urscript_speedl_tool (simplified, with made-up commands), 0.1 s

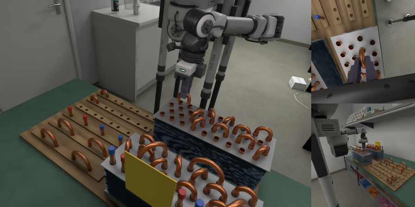R 123 359 553, -1 100 0, 54 0 84, 12. Base. Camera 596, 4 59 80, 100 -7 0

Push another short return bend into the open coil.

speedl(in_tool([-0.021, 0.003, 0.056, 0.00, 0.00, 0.00]), a=5)
rq_move(255)
set_base([0.000, 0.000, 0.00])
